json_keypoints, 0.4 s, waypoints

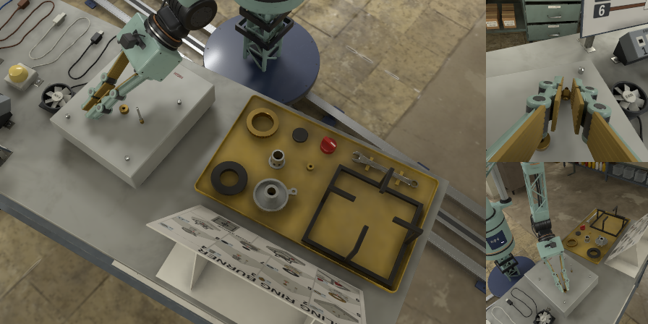R 785 74 893, 76 -29 -59, -35 -94 0, 13. Camera 1026 701 1833, -34 -26 -90, -64 77 2
{"arm": {"points": [694.0, 108.3, 963.6, 790.7, 89.7, 893.0, 778.8, 58.5, 892.9]}}

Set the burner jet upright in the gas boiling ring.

{"arm": {"points": [696.1, 110.9, 995.7, 785.4, 91.0, 917.3, 778.5, 72.2, 916.8]}}
